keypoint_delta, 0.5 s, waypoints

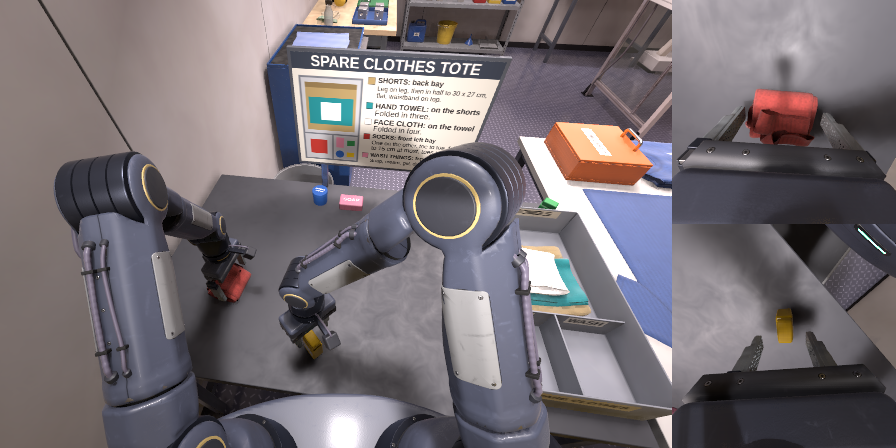R -56 674 261, 0 100 0, -77 0 -64, 62. L -293 736 438, 1 100 0, -25 1 -97, 110. Base. Head 0 49. Camera 785, 0 75 66, 100 0 0

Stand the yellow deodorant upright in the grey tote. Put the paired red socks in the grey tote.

R500531499496499495505499505 L499518502 B500500500 E500499
